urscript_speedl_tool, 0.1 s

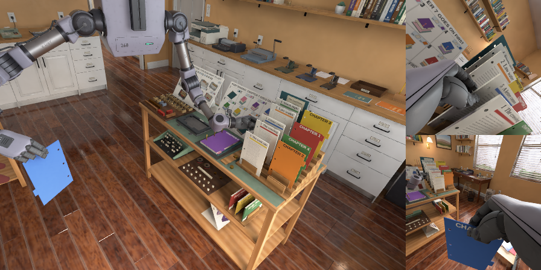R -513 560 641, 32 85 42, 91 -15 -39, 0, tips 15 42 124, 21 53 125, 5 53 124, -12 43 56, -28 40 51. L 362 646 1073, 79 0 -62, -62 0 -79, 0, tips 15 -41 124, 21 -53 125, 5 -53 125, -11 -40 64, -27 -38 58. Base. Camera 867, 5 56 82, 100 -8 0

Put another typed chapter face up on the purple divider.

speedl(in_tool([0.000, 0.000, 0.000, 0.00, 0.00, 0.00]), a=5) # right
rq_move(255) # right
set_thumb([0.000, 0.000, 0.000]) # right
set_index([0.000, 0.000, 0.000]) # right
set_middle([0.000, 0.000, 0.000]) # right
set_ring([0.000, 0.000, 0.000]) # right
set_little([0.000, 0.000, 0.000]) # right
speedl(in_tool([0.050, -0.006, -0.041, 0.00, 0.00, 0.00]), a=5) # left
rq_move(255) # left
set_thumb([0.000, 0.000, 0.000]) # left
set_index([0.000, 0.000, 0.000]) # left
set_middle([0.000, 0.000, 0.000]) # left
set_ring([-0.001, -0.006, -0.013]) # left
set_little([0.000, 0.000, 0.000]) # left
set_base([0.000, 0.000, 0.00])
